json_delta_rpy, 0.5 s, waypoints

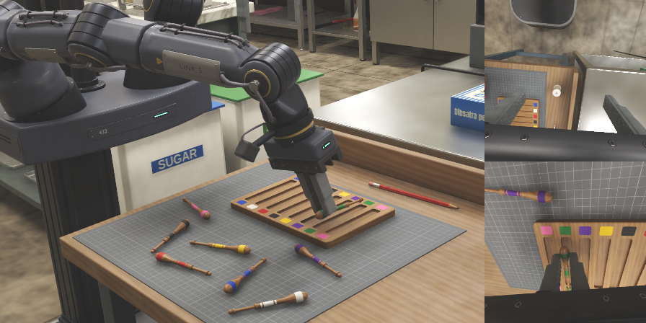R 730 -13 844, 17 24 -96, -98 -1 -18, 12. L 405 186 1062, 0 0 -100, 0 100 0, 110. Camera 1479 -739 1318, -74 57 -35, 63 77 -8

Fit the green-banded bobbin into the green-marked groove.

{"right": {"position": {"x": 0.7, "y": 0.4, "z": -12.8}, "rotation": {"roll": 0.0, "pitch": 0.0, "yaw": -0.1}, "grip": 0.24}, "left": {"position": {"x": 0.1, "y": -0.2, "z": 0.0}, "rotation": {"roll": 0.0, "pitch": -0.1, "yaw": 0.0}}}
